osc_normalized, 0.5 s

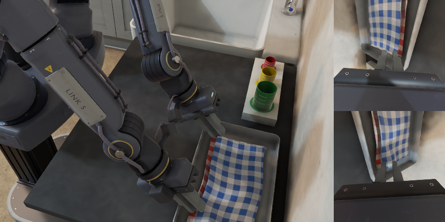R 586 -275 52, 63 0 -78, 78 0 63, 14. L 585 -67 52, 63 1 -78, -78 0 -63, 13. Base. Camera 630 -592 676, -21 65 -73, 95 31 0

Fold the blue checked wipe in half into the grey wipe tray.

[-0.324, -0.003, 0.396, -0.003, 0.332, -0.001, -0.08, -0.329, 0.002, 0.397, 0.008, 0.326, -0.002, -0.07, 0.000, 0.000, 0.000]
